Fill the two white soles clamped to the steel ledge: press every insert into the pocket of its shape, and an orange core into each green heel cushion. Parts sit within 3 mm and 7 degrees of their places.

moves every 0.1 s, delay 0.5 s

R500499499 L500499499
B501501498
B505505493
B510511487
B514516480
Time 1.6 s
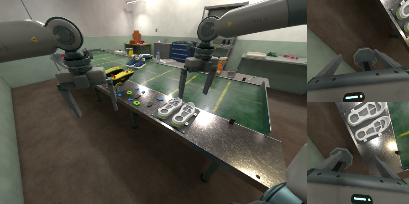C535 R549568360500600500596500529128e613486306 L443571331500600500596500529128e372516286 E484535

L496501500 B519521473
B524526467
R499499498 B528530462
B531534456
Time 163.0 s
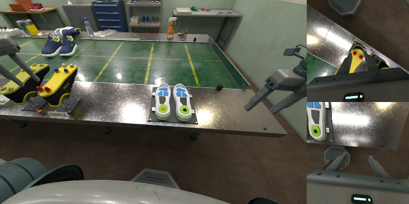C550 R610588314500600500599500486088e662525247 L356577343501600500420501440046e337546268 E508549

L438553498500502501500e497516489
Re500501501 L453560498e498519490
L469563499501501501500
L484565500501501501500
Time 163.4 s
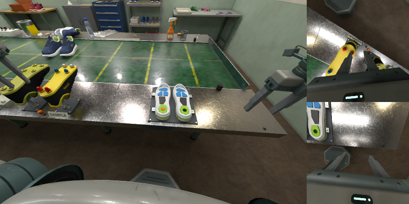C550 R610589314500600500599500486088e662525247 L339581343501600500419501442046e336549266 E508549

L493566499
L498558499
L500548498
L500533498
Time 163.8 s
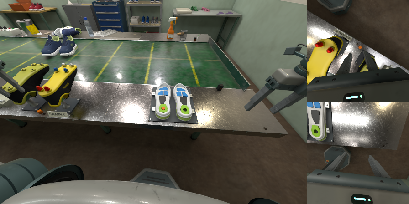C550 R610588314500600500599500486088e662525247 L323598343501600500418501443046e336553262 E508549

L501519499
L501508499
L501502499
hold
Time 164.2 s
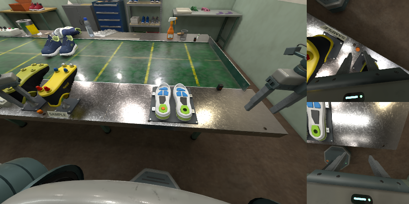C550 R610588314500600500599500486088e662525247 L320619343500600499417500444046e336557260 E508549

hold
hold
hold
hold
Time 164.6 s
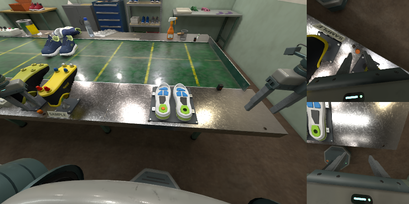C550 R610588314500600500599500486088e662525247 L321624343500600500417500444046e336557259 E508549

L502498499
hold
L502498499
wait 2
L501505499500501500500
L501511498
L501518498500502500500
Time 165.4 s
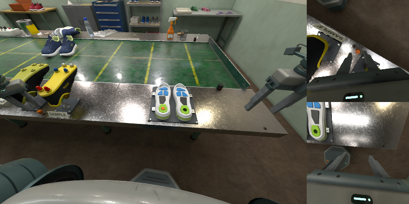C550 R610588314500600500599500486088e662525247 L321624343500600500417500444046e336557259 E508549

L500521498
L500518499e499495502
L501513499
hold
L501502499
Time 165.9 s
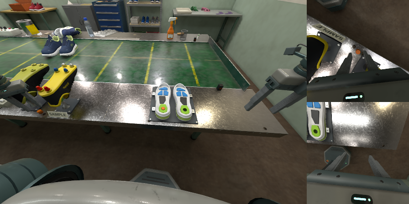C550 R610588314500600500599500487088e662525247 L321627343500600500417500445046e336557259 E508549

hold
L500499499500500500464
hold
hold
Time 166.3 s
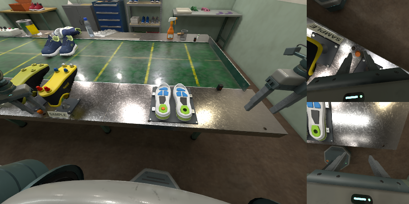C550 R610588314500600500599500487088e662525247 L321633343500600500416500445046e336557260 E508549

hold
hold
hold
L501477499
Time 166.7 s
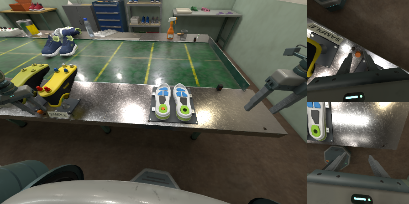C550 R610588314500600500599500487088e662525247 L321634343500600500416500445022e336557260 E508549

L501458499
L501456499
L501467498
L501469498
L501462499
L501450499
